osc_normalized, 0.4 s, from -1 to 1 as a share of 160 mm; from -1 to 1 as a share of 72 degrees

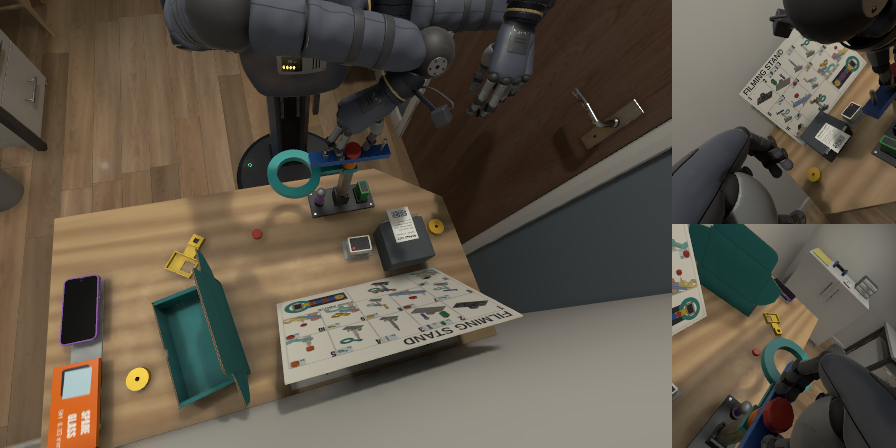R 405 50 251, 1 0 -100, 12 -99 0, 44, tips 15 17 124, 24 76 125, 6 76 126, -10 40 62, -22 39 56. L 380 300 332, 0 0 -100, -94 34 0, 43, tips 14 -18 124, 24 -76 126, 6 -76 125, -10 -40 66, -22 -39 59. Base. Camera 750 -140 784, -33 20 -92, 24 96 12

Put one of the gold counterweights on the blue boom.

[0.001, 0.002, 0.025, 0.000, 0.000, 0.000, 0.09, 0.000, 0.000, 0.000, 0.000, 0.000, 0.000, 0.000, 0.000, 0.000, 0.001, -0.001, 0.021, 0.003, -0.001, 0.010, 0.024, 0.004, -0.040, 0.000, 0.000, 0.000, -0.12, 0.006, 0.051, 0.006, 0.000, -0.050, 0.000, 0.000, -0.050, 0.000, 0.000, 0.000, 0.000, 0.000, 0.000, 0.000, 0.000, 0.000, 0.000]
